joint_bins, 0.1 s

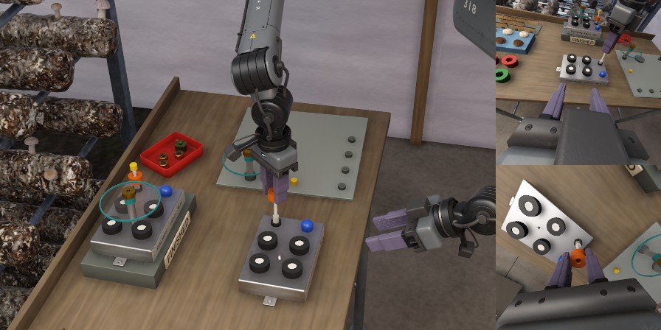R joints 70 43 -105 103 -64 -21 -48, 391 -217 123, 0 0 -100, 27 -96 0, 28. L joints 22 41 -108 120 52 -30 21, 276 10 162, 66 -56 -50, -64 -77 0, 48. Torso joints 637. Base. Camera 798 893 1111, -24 -75 -61, -94 33 -5

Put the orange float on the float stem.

127 127 128 126 129 128 126 64 128 128 128 128 128 128 128 129 128 128 128 128
